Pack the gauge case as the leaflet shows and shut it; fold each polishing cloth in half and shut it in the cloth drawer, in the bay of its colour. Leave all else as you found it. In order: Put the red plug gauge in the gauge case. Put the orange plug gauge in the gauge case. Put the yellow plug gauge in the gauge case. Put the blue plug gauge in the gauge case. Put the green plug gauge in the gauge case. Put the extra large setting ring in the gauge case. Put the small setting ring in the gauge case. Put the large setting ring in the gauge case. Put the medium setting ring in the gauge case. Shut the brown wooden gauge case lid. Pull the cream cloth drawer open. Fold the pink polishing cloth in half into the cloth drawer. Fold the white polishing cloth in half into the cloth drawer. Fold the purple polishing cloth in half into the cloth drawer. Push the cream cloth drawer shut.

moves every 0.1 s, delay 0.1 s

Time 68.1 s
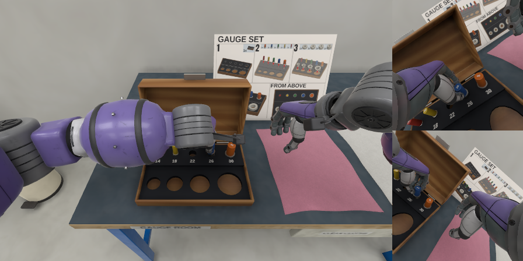C546 R554584319500600500482500598041t515519625i521575625m504574626r488575622e615562252 L511603328510599504492505400009t516466624i521437626m504447625r488447622e428558289 E500546

L500503500
L500503500
L500503500
L500503500t501486495
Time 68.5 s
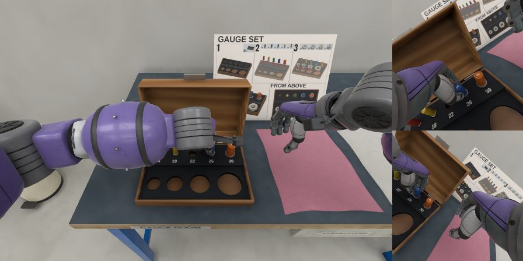C546 R554584319500600500482500598041t515519625i521575625m504574626r488575622e615562252 L511604328510599504492505400009t516466624i521437626m504447625r488447622e429559288 E500546

L500503500
L500503500
L500504500
L500505500
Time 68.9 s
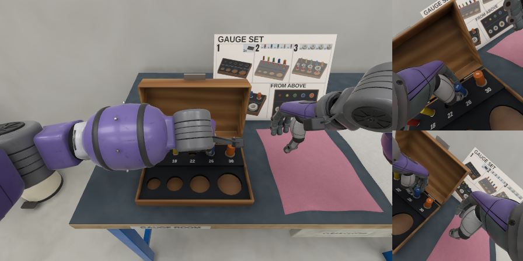C546 R554584319500600500482500598041t515519625i521575625m504574626r488575622e615562252 L511605329511599505492505400009t515466624i521436626m504447625r488447622e429560288 E500546

L500499500
hold
L500500500
hold
